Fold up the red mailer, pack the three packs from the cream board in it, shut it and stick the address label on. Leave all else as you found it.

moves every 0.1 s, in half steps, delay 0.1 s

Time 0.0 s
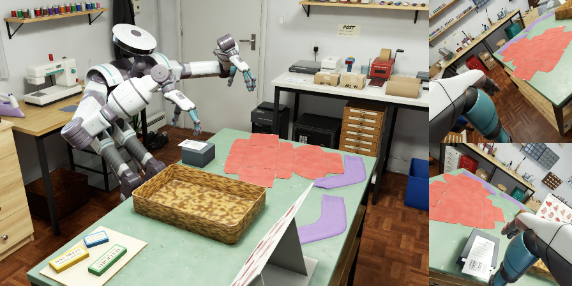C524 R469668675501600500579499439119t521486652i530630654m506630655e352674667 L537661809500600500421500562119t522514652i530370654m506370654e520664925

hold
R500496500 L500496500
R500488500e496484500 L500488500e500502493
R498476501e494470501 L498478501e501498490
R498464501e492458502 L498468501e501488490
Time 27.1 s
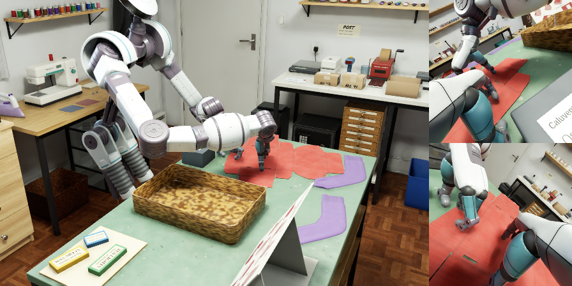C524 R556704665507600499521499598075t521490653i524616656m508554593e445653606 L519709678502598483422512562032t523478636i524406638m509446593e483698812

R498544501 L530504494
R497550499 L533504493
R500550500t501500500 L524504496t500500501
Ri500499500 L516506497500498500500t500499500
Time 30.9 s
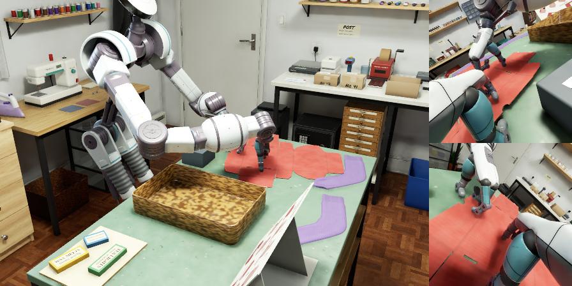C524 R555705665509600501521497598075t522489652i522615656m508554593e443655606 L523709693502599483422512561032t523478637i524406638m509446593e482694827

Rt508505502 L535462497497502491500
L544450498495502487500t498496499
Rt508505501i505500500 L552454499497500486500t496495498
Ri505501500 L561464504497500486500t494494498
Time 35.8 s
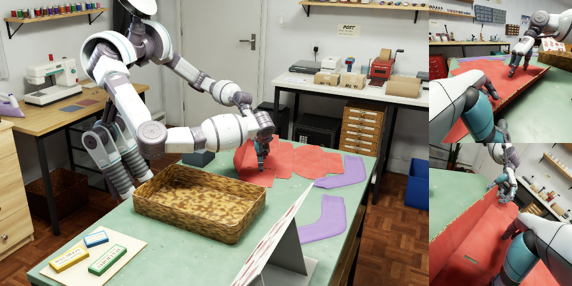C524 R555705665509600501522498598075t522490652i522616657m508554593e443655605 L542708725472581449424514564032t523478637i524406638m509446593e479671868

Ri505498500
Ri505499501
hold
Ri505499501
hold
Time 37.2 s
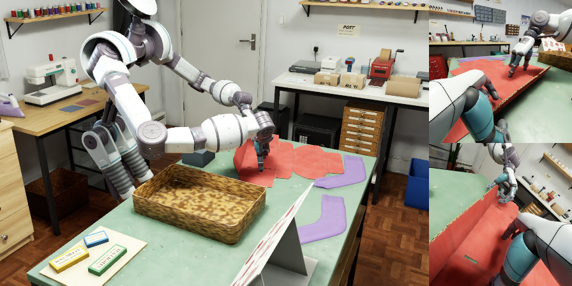C524 R555705665509600501522498598075t522490652i522616656m508554593e443655605 L542708725472581449424514564032t523478637i524406638m509446593e479671868

hold
Ri505500500
hold
hold
Rt504505502
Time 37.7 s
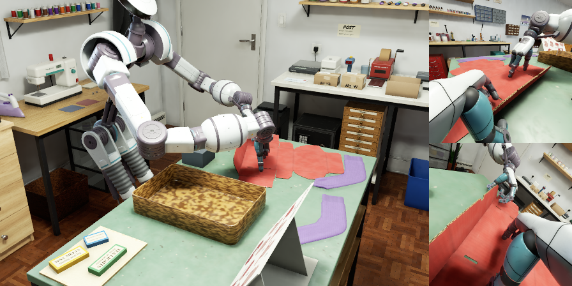C524 R555705665509600501522498598075t522490652i522617656m508554593e443655605 L542708725472581449424514564032t523478637i524406638m509446593e479671868

hold
Ri505499501
Ri505499501 L510504499
Ri505498501 L535494497
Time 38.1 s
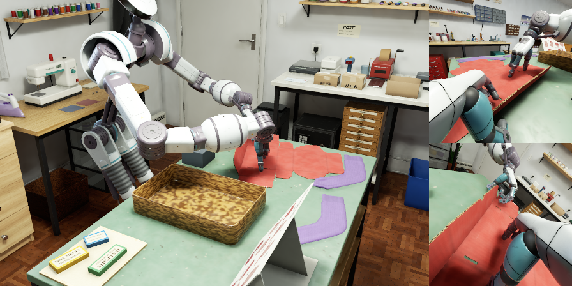C524 R555705665509600501522497598075t521490652i522616656m508554593e443655605 L542708725472581449424514564032t523478637i524406638m509446593e479671868

Rt504505501 L563484491
Ri505498501 L574480477
Ri505497501 L569482461
L553482446
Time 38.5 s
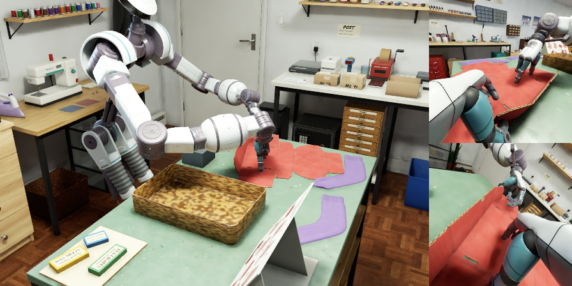C524 R555705665509600501522497598076t521489652i522616656m508554593e443655605 L553704722472581449424514564032t524478637i524406638m509446593e484671863

L536482433500500500500
L513486426
Ri505497501 L491492425e522516448
Ri505496501 L472504429
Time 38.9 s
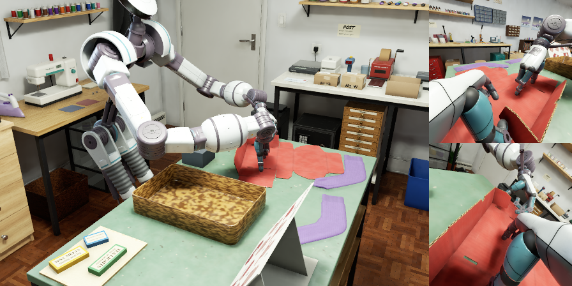C524 R555705665509600501522497598076t521489652i522615656m508554593e443655605 L558700709472581449425514564032t523478637i524406638m509446593e492674850

Rt503506501 L467510446t501500500
L498510505
Ri505495502 L539502565500502500500
Ri505494502 L562498589506510494500
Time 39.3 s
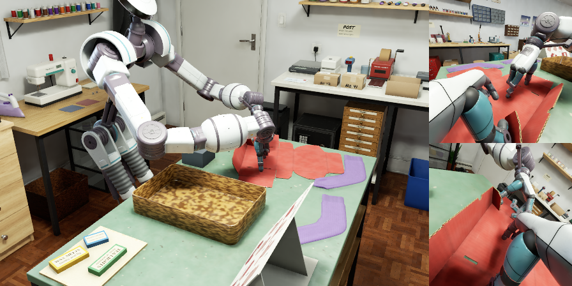C524 R555705665509600501522497598076t521489652i522616656m508554593e443655605 L555700704472582449425514564032t524478637i524406638m509446593e493677845

Ri505493502 L562498576512520485500
L564496552519530476500
Ri505495501 L569492535524536471500
L569490521522540467500
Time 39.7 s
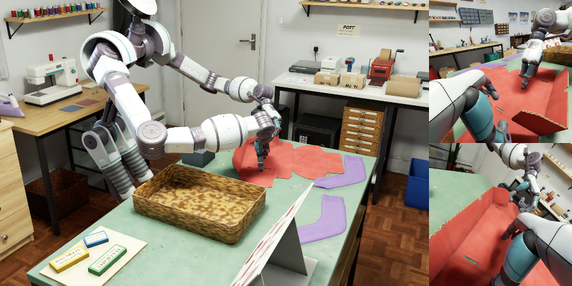C524 R555705665509600501522497598075t521489652i522615656m508554593e443655605 L567699719476589462438516577032t524478637i524406638m509446593e497668852

L566496513520542466500
Ri505495501 L565502503517544464500
L561506494515544465500
L557512487514546466500
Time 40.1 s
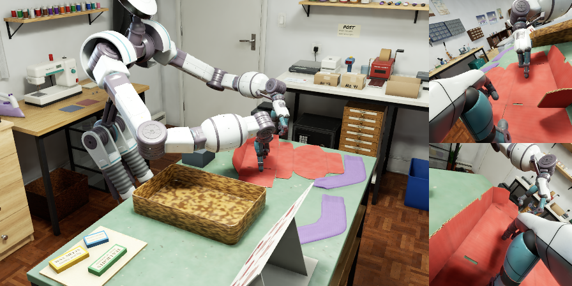C524 R555705665509600501522497598076t521489652i522616656m508554593e443655605 L581697723491598480469516594032t524478637i524406638m509446593e506662844

L556516485512544466500
L553534488508532474500
Ri505494502 L544550493506518485500
L527542499502508495500
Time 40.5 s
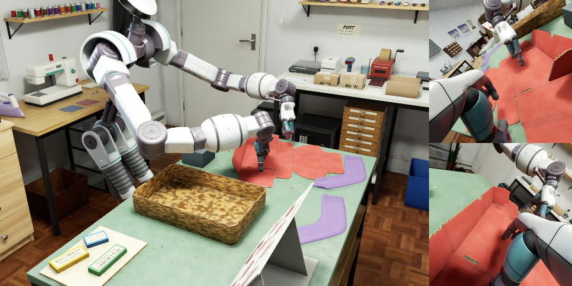C524 R555705665509600501522497598076t521489652i522616656m508554593e443655605 L592702721507599487498513599032t524478637i524406638m509446593e513660834

L515518499
hold
Ri505495501
hold
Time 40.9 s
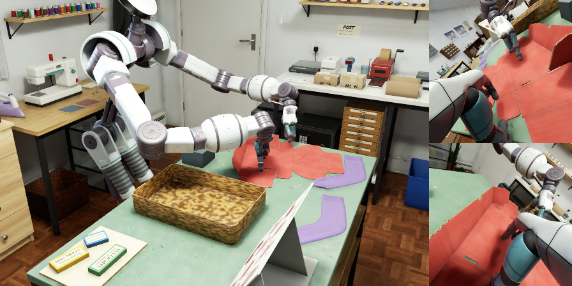C524 R555705665509600501522497598075t521489652i522615656m508554593e443655605 L594705721509599488501512599032t524478637i524406638m509446593e514661830

Ri505496501
hold
Ri505496501 L504512499500500500500
Ri505497501 L503528497
L502536489
L499526473
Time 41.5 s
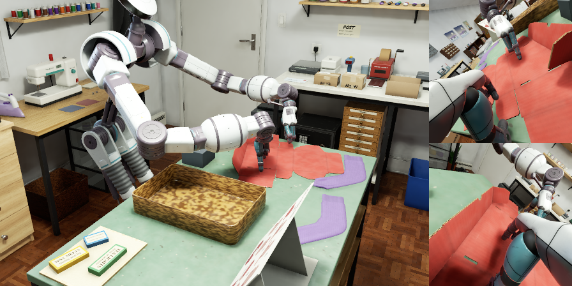C524 R555705665509600501522497598075t521489652i522616656m508554593e443655605 L594707721509599488501512599032t524478637i524406638m509446593e513661830

L499510466
L500510477
hold
Lt500497499
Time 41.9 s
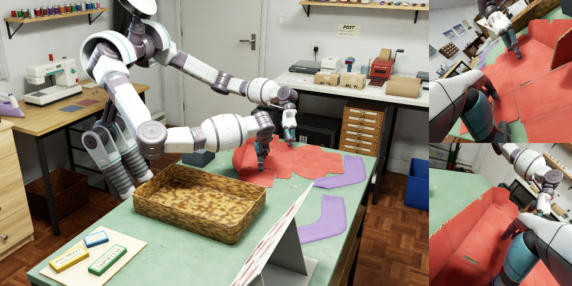C524 R555705665509600501522497598075t521489652i522615656m508554593e443655605 L594708717509599488501512599035t524481637i524406638m509446593e513662827

Ri505498501 Lt500496499
hold
L501506489t500495498e501496502
Rt504506501 L501496491
Ri505499501 L502478487t501494498
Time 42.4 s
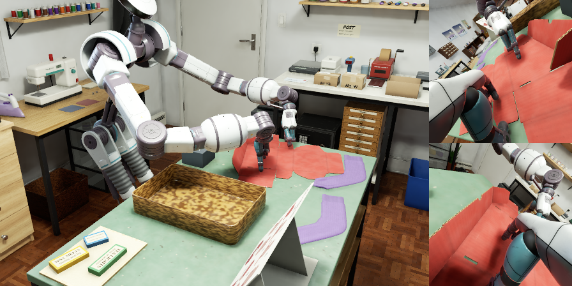C524 R555705665509600501522497598075t521489652i522615656m508554593e443655605 L593708717509599489501511599035t523481638i524406638m509446593e514662828

L501464478t501494497
L499456466t501493497
Ri505500500 L497462461t501492496
Rt504505501i505501500 L500488483
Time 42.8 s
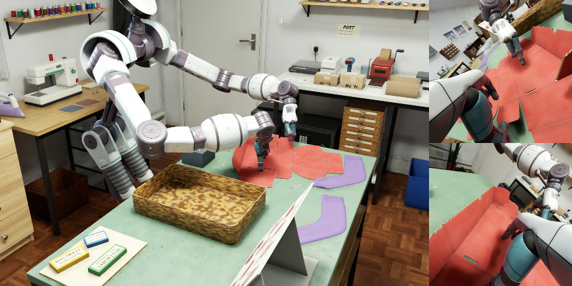C524 R555705665509600501522497598075t522490652i522615657m508554593e443654605 L593699715509599488501512599035t523481638i524406638m509446593e515659828

R496550506i505502500 L507520521t501493496
L512550542
Rt504504501 L513566538t501499500
L509554520t500502502
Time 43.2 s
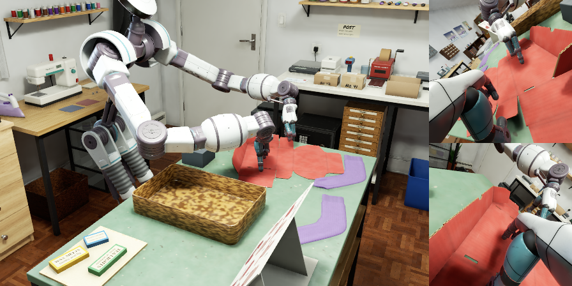C524 R555705665509600500522498598074t522491652i522617656m508554593e443654605 L594703719509599488501512599027t524474633i524406638m509446593e514659829

Lt500504503
L506508498
Lt500503501
hold
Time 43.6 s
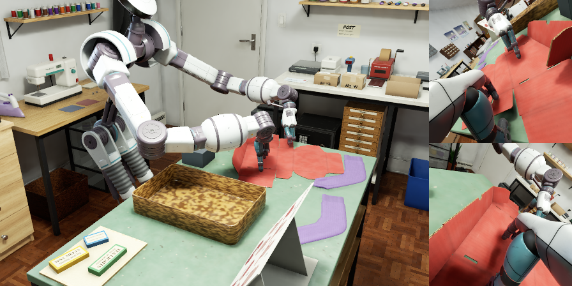C524 R555705665509600500522498598074t522491652i522617656m508554593e443654605 L594708721509599488501512599031t524477636i524406638m509446593e513662830

hold
hold
hold
Ri504501500
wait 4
L505506484t500497497i501502497
Ri504500501 L504506469498500501500t500493497i501506497
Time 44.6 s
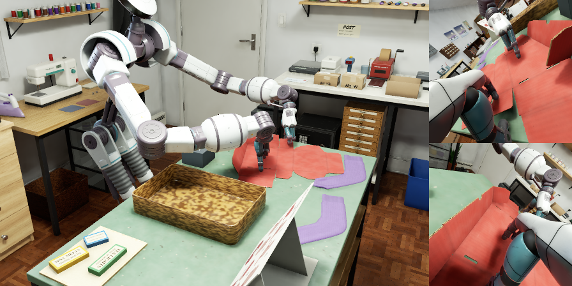C524 R555705665509600500522498598075t522490652i522617656m508554593e443654605 L594708721509599488501512599032t524478636i524406638m509446593e513662830

L502496470t500490498i502508498
L501484478498500501500t499498500i501510499
L500468475496500501500t500505501i501506500e509488497
Ri504501500 L497462467496500501500i500505500
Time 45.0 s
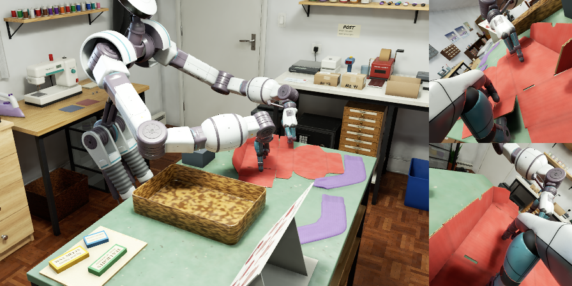C524 R555705665509600500522498598074t522490652i522616656m508554593e443654605 L593705715509599486501514599020t524472634i526416635m509446593e514662827

Ri504502500 L495462453496500499500t500501500i500501499m500500499
L491472444494500500500t500491498i501507497m500500497
Ri504503500 L491488437494500502500t501482495i502513493m500501496
Ri504503499 L493502437494500502500t502479494i503516492m500500496
